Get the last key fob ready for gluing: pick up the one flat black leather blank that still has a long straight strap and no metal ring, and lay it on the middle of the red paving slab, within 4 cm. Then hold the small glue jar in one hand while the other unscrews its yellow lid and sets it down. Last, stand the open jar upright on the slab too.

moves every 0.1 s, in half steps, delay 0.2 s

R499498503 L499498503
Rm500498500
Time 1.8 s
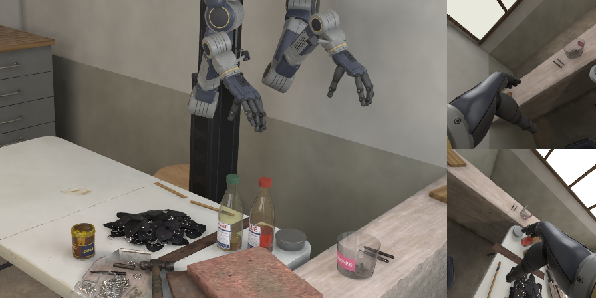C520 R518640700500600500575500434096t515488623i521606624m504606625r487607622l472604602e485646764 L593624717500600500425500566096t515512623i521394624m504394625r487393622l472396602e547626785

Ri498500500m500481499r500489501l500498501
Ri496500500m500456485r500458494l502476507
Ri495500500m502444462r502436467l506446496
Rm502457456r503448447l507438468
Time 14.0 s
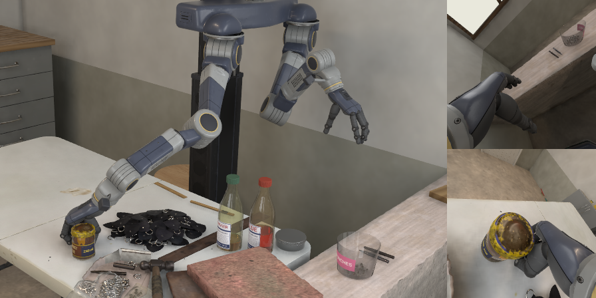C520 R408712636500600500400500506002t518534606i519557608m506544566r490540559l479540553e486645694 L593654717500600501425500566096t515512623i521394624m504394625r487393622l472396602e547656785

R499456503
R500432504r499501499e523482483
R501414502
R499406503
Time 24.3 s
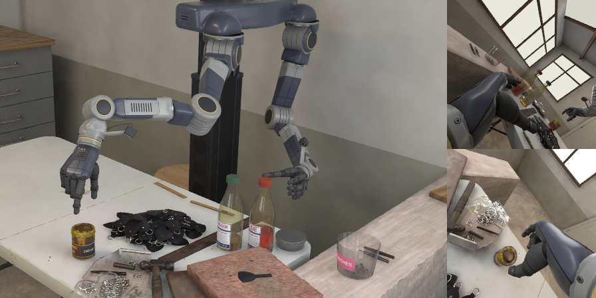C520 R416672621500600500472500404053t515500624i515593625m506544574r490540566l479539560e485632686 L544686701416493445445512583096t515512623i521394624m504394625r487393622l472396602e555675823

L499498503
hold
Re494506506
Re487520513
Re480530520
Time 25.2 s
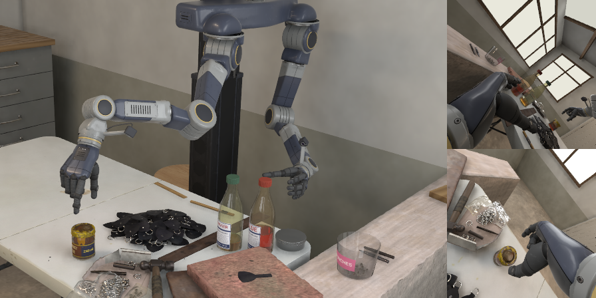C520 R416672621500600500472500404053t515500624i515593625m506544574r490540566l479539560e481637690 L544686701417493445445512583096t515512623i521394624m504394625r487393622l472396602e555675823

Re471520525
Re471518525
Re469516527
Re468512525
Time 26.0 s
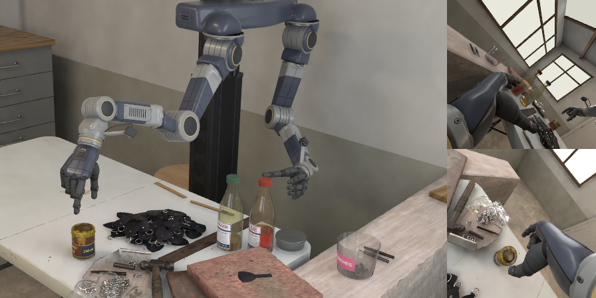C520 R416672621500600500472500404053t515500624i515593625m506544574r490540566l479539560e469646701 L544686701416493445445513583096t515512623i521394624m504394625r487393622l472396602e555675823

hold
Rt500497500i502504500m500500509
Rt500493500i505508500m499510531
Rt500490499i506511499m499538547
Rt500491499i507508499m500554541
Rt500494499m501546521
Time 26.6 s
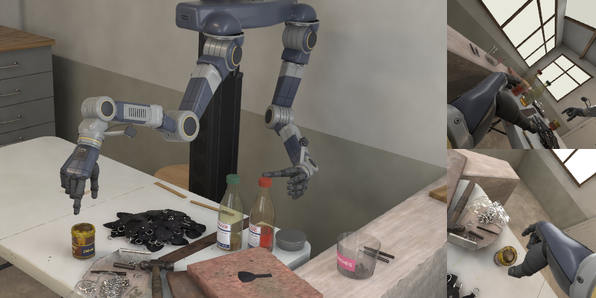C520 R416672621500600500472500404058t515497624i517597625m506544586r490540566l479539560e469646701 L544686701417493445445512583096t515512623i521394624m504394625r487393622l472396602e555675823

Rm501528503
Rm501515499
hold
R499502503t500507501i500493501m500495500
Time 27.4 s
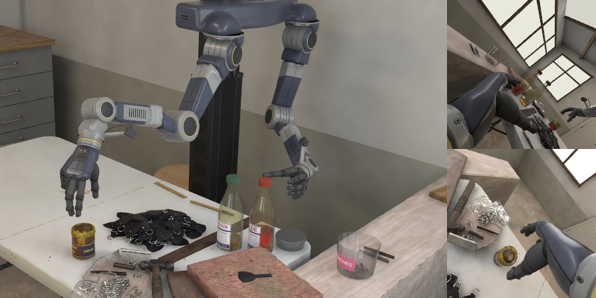C520 R416673621500600500472500404090t515494624i524599625m506599625r490540566l479539560e469646701 L544686701416493445445512583096t515512623i521394624m504394625r487393622l472396602e555675823

R496554505t500501500i500501500
R499550506t500508501i500498500m500496500r500500499l500500499
R499540503t500501500i500499500m500499500r500501500l500499500
R499530503r500501500
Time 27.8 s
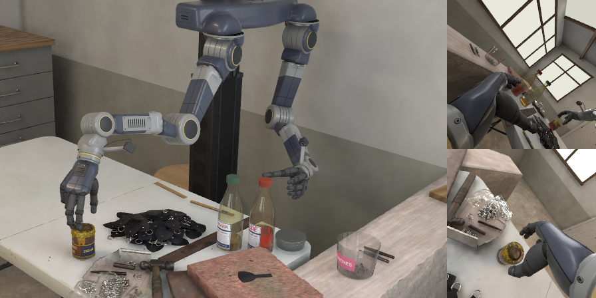C520 R415684622500600500472500404080t515500624i524595626m506594625r490540566l479539560e470649703 L544686701416493445445512583096t515512623i521394624m504394625r487393622l472396602e555675823

R499518503m500502500r500500501
R499508503t500498500
hold
Rl500501500
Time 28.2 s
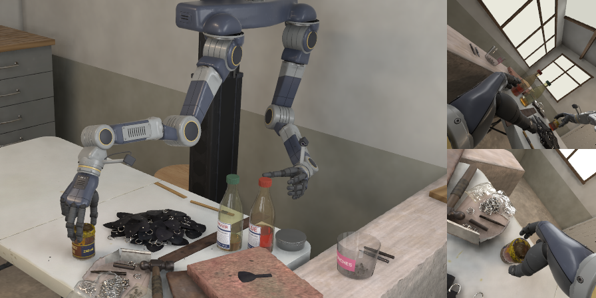C520 R415692622500600500472500404077t515501624i524593626m506593625r490541566l479539560e470651705 L544686701416493445445512583096t515512623i521394624m504394625r487393622l472396602e555675823

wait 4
R501498502
hold
hold
hold
Rt500504500i500496500m500495500
hold
Rt500504500i500496500m500495500
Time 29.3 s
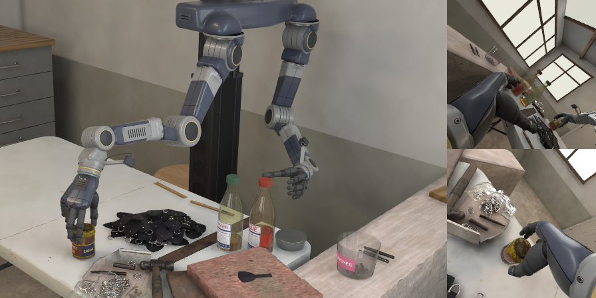C520 R415692622500600500472500404078t515500625i524593626m506593625r490540567l478539560e471651705 L544686701416493445445512583096t515512623i521394624m504394625r487393622l472396602e555675823

Rt500504500i500496500m500495500
Rt500504500i500496500m500495500
Rt500504500i500496500m500495500
Rt500504500i500496500m500495500
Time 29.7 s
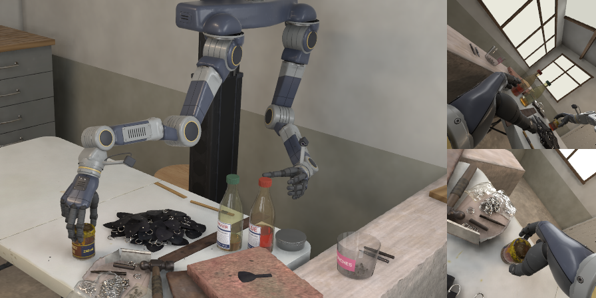C520 R415692622500600500472500404069t515504625i524589626m506588625r490540567l478539560e471651705 L544686701416493445445512583096t515512623i521394624m504394625r487393622l472396602e555675823

Rt500504500i500496500m500499500
R499498503t500504500i500496500m500501500
Rt500504500i500495500
Rt500504500i500495500
Rt500499500i500495500
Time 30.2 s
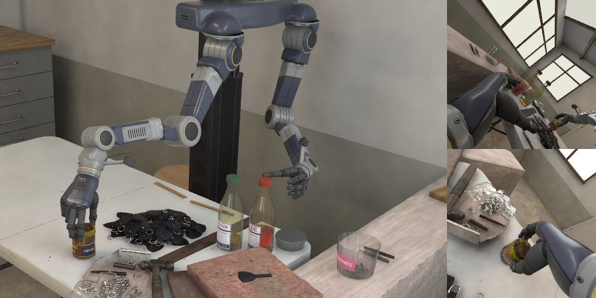C520 R415692622500600500472500404058t515510625i524582626m506584625r490540567l478539560e470651705 L544686701416493445445512583096t515512623i521394624m504394625r487393622l472396602e555675823

Rt500507499i500497499m500496499r500500499
Rt501527495i499488498m500486497r500500497l501500498
Rt504546486i498479495m499478494
Rt505549482i497475494m499477493r500500497l501500497
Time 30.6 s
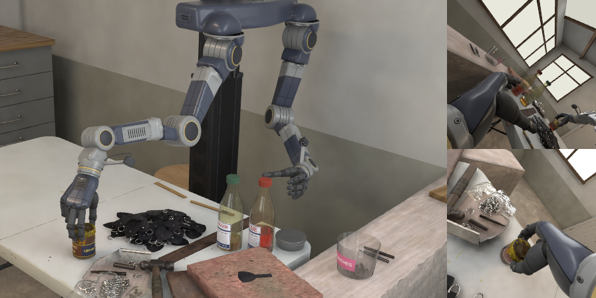C520 R415692622500600500472500404056t515511624i524579626m506584625r490540566l478539560e470651705 L544686701416493445445512583096t515512623i521394624m504394625r487393622l472396602e555675823

Rt505550481i497472493m499474492r500500497
Rr500500497l501500498
Rr500500497l500500498
Rr500500497l500500498
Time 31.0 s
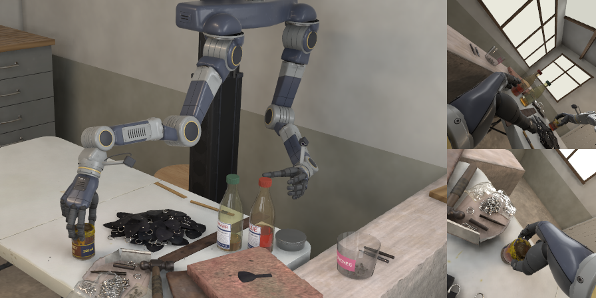C520 R415692622500600500472500404051t515515624i524579625m505582625r490540563l479539557e470651705 L544686701416493445445512583096t515512623i521394624m504394625r487393622l472396602e555675823

hold
R499494503r500501497l500501498
R499486503
R501470502
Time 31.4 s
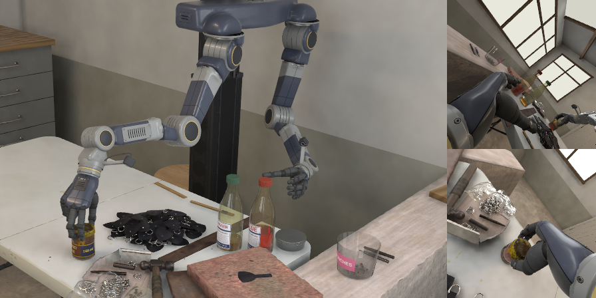C520 R415692622500600500472500404051t515515624i524579625m505582625r490540560l479540554e470651705 L544686701416493445445512583096t515512623i521394624m504394625r487393622l472396602e555675823

R505450504r500501498l500501498
R512432511
R526420522
R546428535500498500500m501474492r499501499
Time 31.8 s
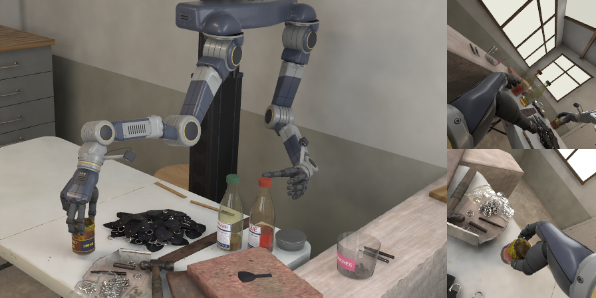C520 R415687622500600500472500404051t515515624i524579625m505582625r490541557l478541553e470650704 L544686701416493445445512583096t515512623i521394624m504394625r487393622l472396602e555675823

R566450548
R579474557
R585488562
R586496564502498499500
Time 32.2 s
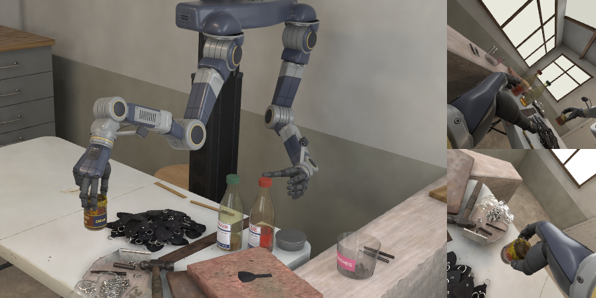C520 R424673629499600499472499404051t515514624i524579625m506582625r490542556l478541551e476655706 L544686701416493445445513583096t515512623i521394624m504394625r487393622l472396602e555675823

R587498563
R587496563
R587496563501498497500
R586498561
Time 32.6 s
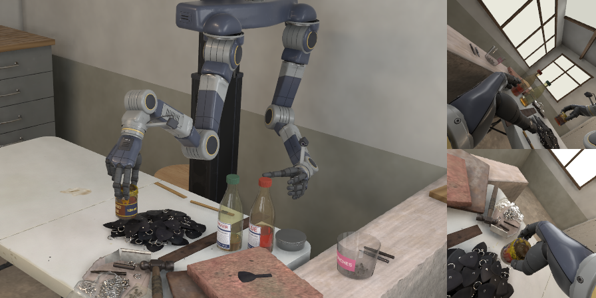C520 R443671642499600500473499404051t515514624i524579625m507582625r490542556l478541551e486665716 L544686701416493445445512583096t515512623i521394624m504394625r487393622l472396602e555675823

R588498560
R591498558502498499500
R592500555
R593500552
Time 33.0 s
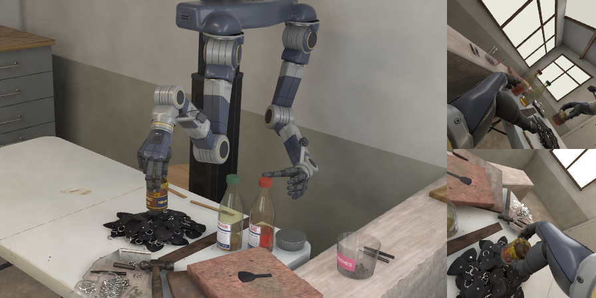C520 R461671654500600499474499404051t515514624i524578625m507582625r490542556l478541551e494672728 L544686701416493445445512583096t515512623i521394624m504394625r487393622l472396602e555675823

R593500552
R595500549502498499500
R596500546
R596500543 L497498499
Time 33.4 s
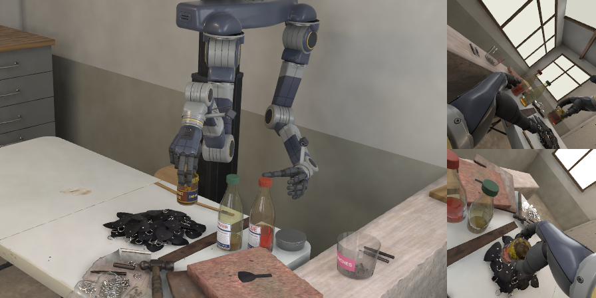C520 R481671666500600499474499403051t515514624i524578625m507582625r490542556l478541551e499676742 L544686701416493445445512583096t515512623i521394624m504394625r487393622l472396602e555675823

R597500540500498500500 L496498493
R597502538 L491496482
R599502537 L485494469
R597502533501498497500 L479492459
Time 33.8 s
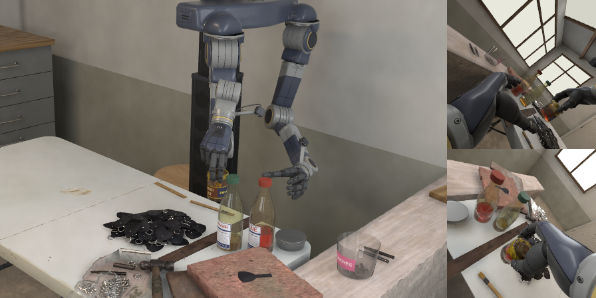C520 R502671675499600500475500403051t515514624i524578625m507582625r490542556l478541551e500677752 L544686701417493445445512583096t515512623i521394624m504394625r487393622l472396602e554675822

R593502531 L472492456
R578502526 L466492458
R555500520500498500500 L459494465
R531500511 L455494470
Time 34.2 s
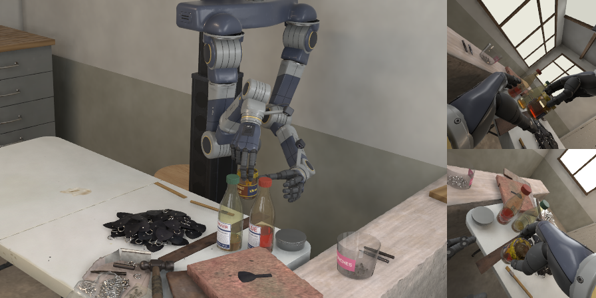C520 R524672682500600500476500403051t515514624i524578625m507582625r490542556l478541551e499677752 L539684692416493446445513583096t515512623i521394624m504394625r487393622l472396602e550672813

R512498507 L451494472
L451494472
L455494474
L464494478
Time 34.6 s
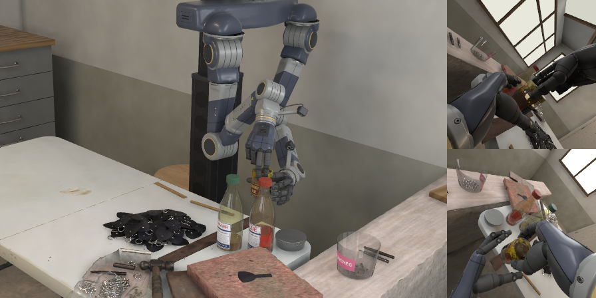C520 R532673684500600500477500403051t515514624i524578625m507582625r490542556l478541551e500677750 L530683684416493446445513583096t515512623i521394624m504394625r487393622l472396602e546668805

L477496486
L487498494
hold
hold
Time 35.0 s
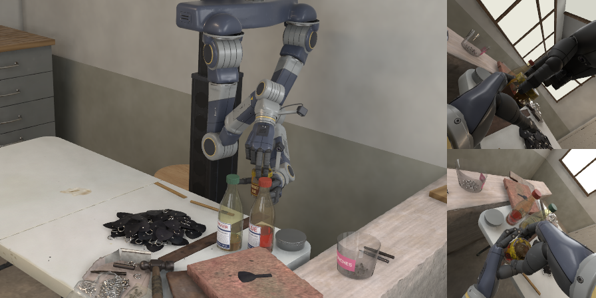C520 R532673684500600500477500403051t515514624i524578625m507582625r490542556l478541551e500677750 L522683679416493445445513583096t515512623i521394624m504394625r487393622l472396602e543664799

L499498503
hold
Lt502488501i500501500m500513500r500509501l500509505
Lt504478502i501510503m500521501r500521503l498513506
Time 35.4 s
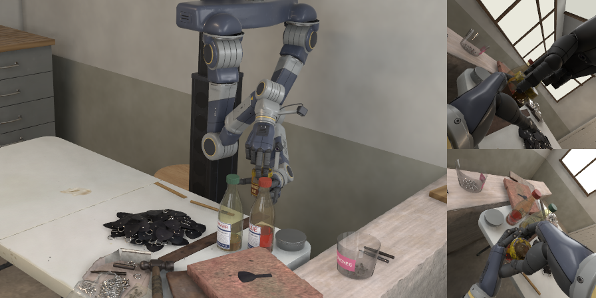C520 R532673684500600500477500403051t515514624i524578625m507582625r490542556l478541551e500677750 L521683678417493445445513583096t515512623i521394624m504394625r487393622l472396602e543664799

Lt505463502i501521504m499519501r498521503l495519508
Lt505458498i503521504m499520498r497521501l497519506
Lt505454489i502522502m500520496r499521498l498519504
Lt506454479i499492497m501520495r501520497l502519502
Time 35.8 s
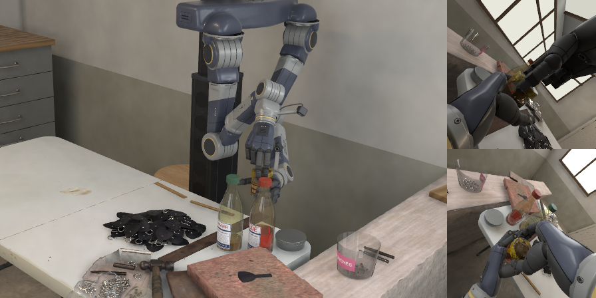C520 R532673684500600500477500403051t515514624i524578625m507582625r490542556l478541551e500677750 L521683678417493445445513583069t518491625i522404627m504412626r487411624l470408608e543664799

Lt505458474i497502499m501518493r502520495l504518500
Lt504462471i497505500m501517492r502519493l506517498
Lt502467467i499509502m501517491r502518493l507517497
Lt501468466i500508501m501515489r502517492l507516495
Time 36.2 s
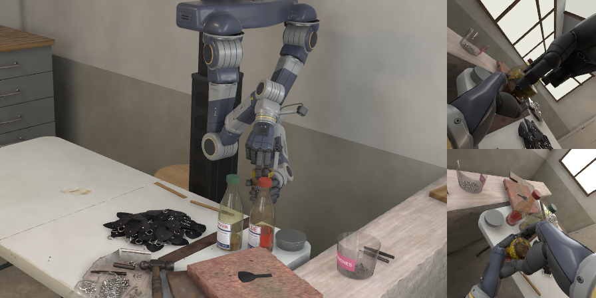C520 R532673684500600499477500403051t517515624i524579625m507582625r490542556l478541551e500677750 L521683679416493445445513583015t524453616i522406626m504438619r486435621l470435612e542664799

Lt501469466m500514489r502516491l506515494
Lt501471466m500513488r503516490l506515492
Lt500472468m500511490r503515489l506514491
R499498503
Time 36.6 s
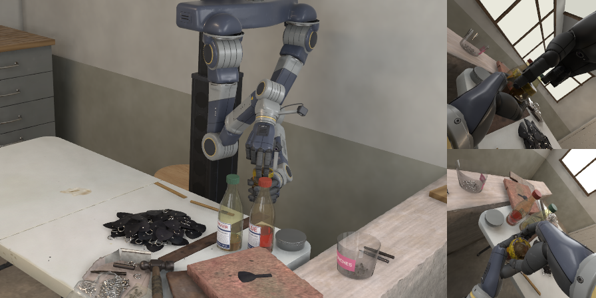C520 R532673684500600500477500403051t519514624i524579625m507581625r490542556l478541551e500677750 L521683679417493445445513582006t525451610i521409626m504452609r487447615l478453608e542664799

R501498502498496501500
R503498501498492501500 Li499503500r502506497l503501499
R506498501500490500500t500550480m499476493r500501500
R504498502500492500500 Li499503499l503500500
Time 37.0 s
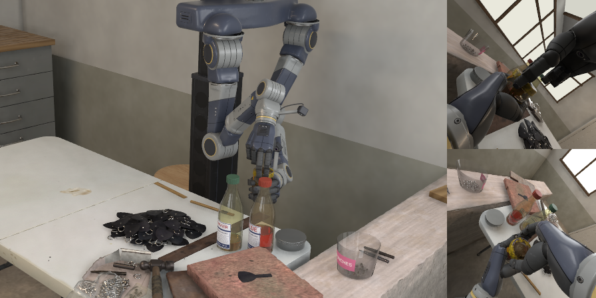C520 R532673684500600500478500403051t519514624i524579625m506581625r490542556l478541551e500677749 L521683678417493445445513582002t525451606i521411627m505456605r489454608l480465601e543663799

Li499503499r502505498
Rt498550481
R499496503497498499500
hold
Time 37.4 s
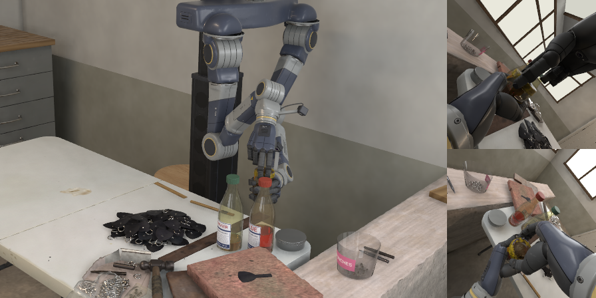C520 R533673684500600501482501402051t520514624i523579625m505580625r490543556l478541551e500677749 L521683678417493445444513582001t525450606i519413626m505457605r487454608l480464602e543663799

Rt497550480m501476493
R501498502498496501500
R501498502498492501500
R499498503500490500500
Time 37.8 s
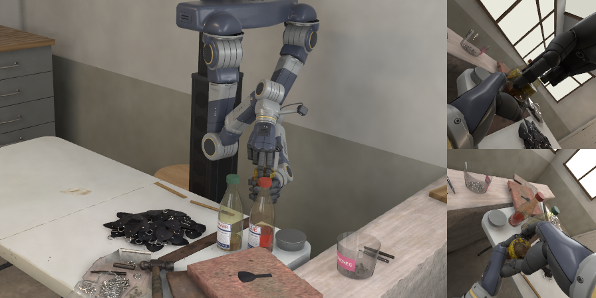C520 R533673684500600500482500402051t519514624i523579625m505580625r490543556l478541551e500677750 L521683678417493445444513582001t525450606i519413625m505457605r489454609l480464602e543663799

R498496501500488500500t496550480
R501496502499486498500
R501498502497486499500
R499498503498486501500t494550480
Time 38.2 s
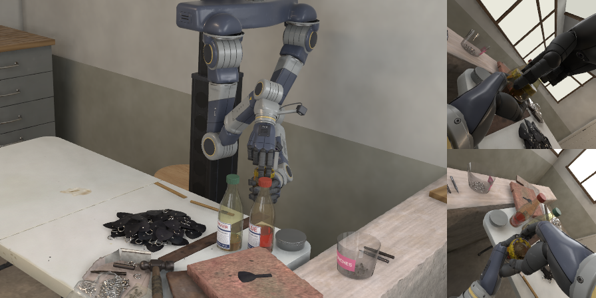C520 R533673684500600501487501401051t520514624i523579625m505580625r490543556l478541551e500677750 L521683678417493444444513582000t525450606i519413625m505457605r489454609l480464602e542663799

R499498503500486500500
R501498502499486498500t491550480m502477493
R501498502499486498500
R502496503500484500500
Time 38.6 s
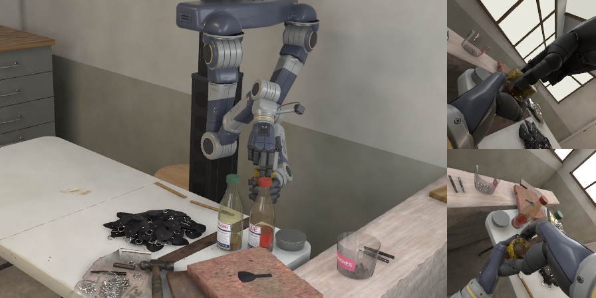C520 R533673684500600500494500400050t521514624i522579625m504579625r490543556l478541551e499677752 L521683678418493444443513582000t525450606i519413625m505457605r489454609l481464602e542663799

R502496503498484501500t489551479
R501498502498484501500
R501498502500484500500
R501498502499482498500
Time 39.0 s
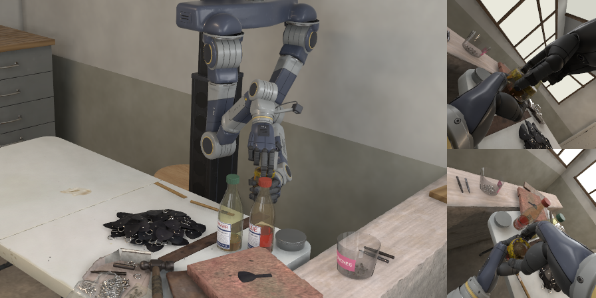C520 R533673684500600500500500400050t522514624i522579625m505579625r490543556l478541551e499677753 L522683678418493443443513581000t525450606i519413625m505457605r489454609l481464602e542663799

R501496502499482498500
R499496503500482500500
R501498502500482500500
R502498503500484500500
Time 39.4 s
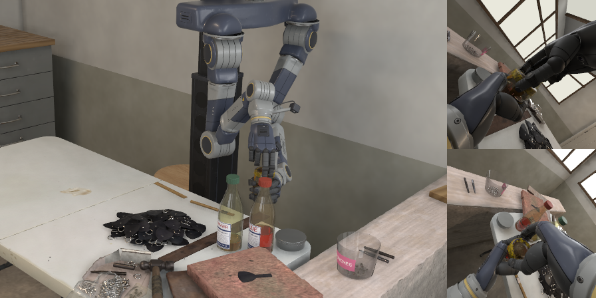C520 R533673684500600500507500400050t522514624i522579625m505579625r490543556l478541551e498677754 L522683678418493443443513581000t525450606i519413625m505457605r489454609l481464602e542663799

R499498503497484499500
R499498503497482499500
R501498502500484500500t488551480i500473494
R501496502500484500500
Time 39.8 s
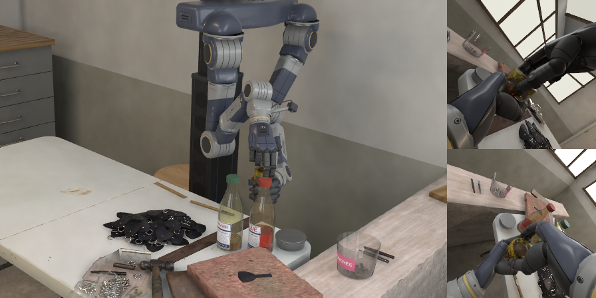C520 R533673684500600500514500401050t522514624i522579625m505579625r490543556l478541551e498677755 L521683678418493443443513581000t525450606i519413625m505457605r489454609l481464602e542663799

R500498500500484500500
R497498499497486499500t501551481i497478494
R494496499497490499500t510549483i496481495m497475492
R494496499498490501500t514549484
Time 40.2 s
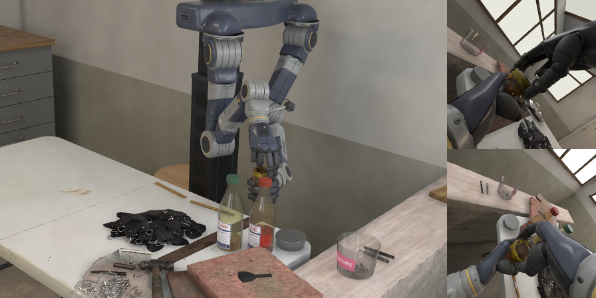C520 R533673685500600501524501403049t501514623i526574625m509581625r490543556l478541551e498677755 L520683678417493445445513582001t525450606i519413625m505457605r489454609l481464602e542663799

R494498499498490501500t517549484m496474492
R494498499499492498500t518549483i496481495
Rt518550483
Rt518550482i496480494
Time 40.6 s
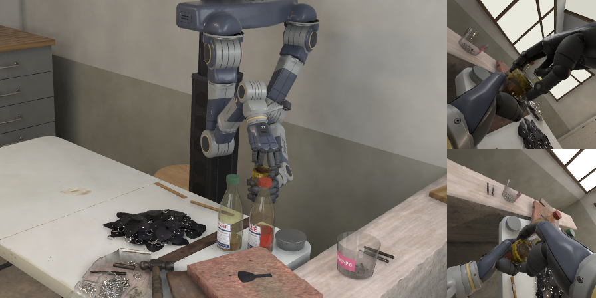C520 R533673685500600500532500405048t500514622i526574625m510581625r490543556l478541551e498677755 L520683678416494446446512583001t525450606i519413625m505457604r489454609l481464602e543663798

R496498498498502501500
Rt515552481i496478494
L505496504499498503500
Rt512552480
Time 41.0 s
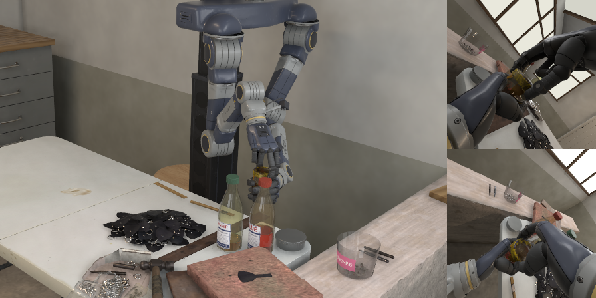C520 R533673685500600500534500406050t509513624i526575625m508581625r490543556l478541551e498677755 L521683678416494446446513583001t525450606i519413625m505457604r489454609l481464602e543663798

hold
R498498501499496498500
R501498502499482498500
R501498502498472501500
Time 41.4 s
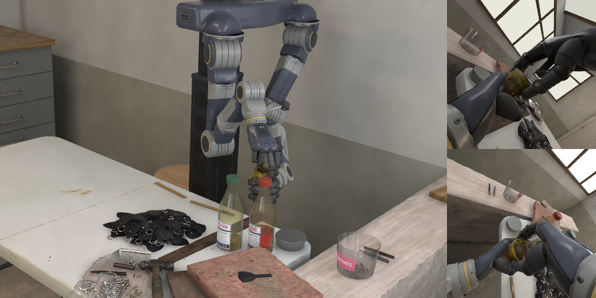C520 R533673685500600500534500406051t515513624i525576626m508580625r490543556l478541551e498677755 L521683678416493446446512583001t525450606i519413625m505457604r489454609l481464602e543664798

R502498503498466501500
R502498506499462498500 L499498503
R502498506499460498500
R500498504499462498500
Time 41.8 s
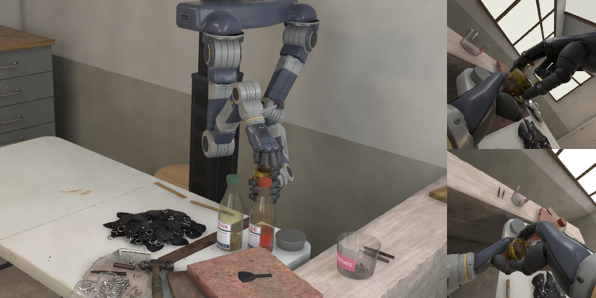C520 R533673685499600500551501414051t518513624i525577626m507580625r490543556l478541551e499677754 L521683678416492446445512583001t525450606i519413625m505457604r489454609l481464602e543664799

R502498503499462498500
R502498503499462498500
R500498504499460498500
R500496504499460498500
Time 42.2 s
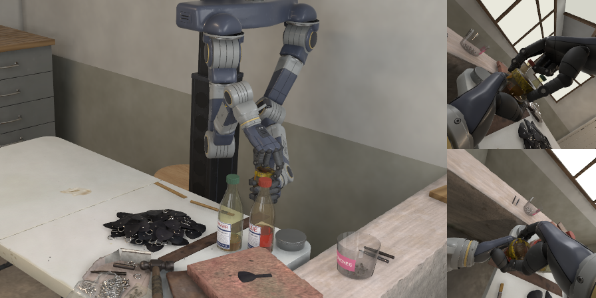C520 R533673685499600500573500432051t518513624i525577626m507580625r490543556l478541551e500677751 L522683679417492445445513582001t525450606i519413625m505457604r489454609l481464602e543664799

R500496504499462498500e495498470
R500498504499462498500 Li499502500
R500498504499462498500 Li499502499
R502498503499460498500
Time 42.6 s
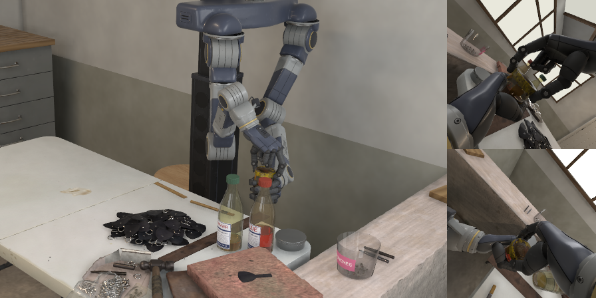C520 R533673685499600500590501456051t518513624i525577626m507580625r490543556l478541551e500676745 L522682679417492445445513582001t525450606i519413625m505457604r489453609l481464602e543664799

R502498503501460497500t503552480i497475493m499477492e485494469 Li499501499
R502498503501460497500e461492468
R499498503499462498500e446488468
R499498506499462498500e446486468
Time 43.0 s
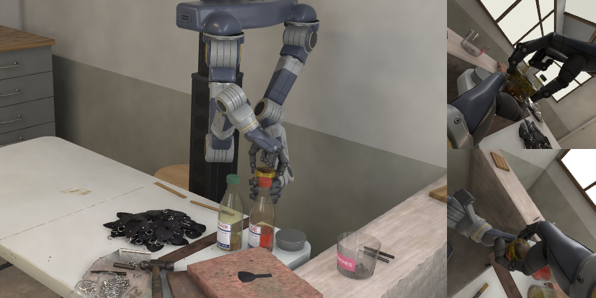C520 R533673685499600500599501484051t518513624i525577626m507580625r490543556l478541551e499675738 L522683678417493445445513582000t525450606i518414624m505457604r489453609l481464602e543664799

R499498506501462497500t502552480e451484467
R500498504501462497500e454482465
R500498504501462497500e457478466
R499500503502462499500e461476465
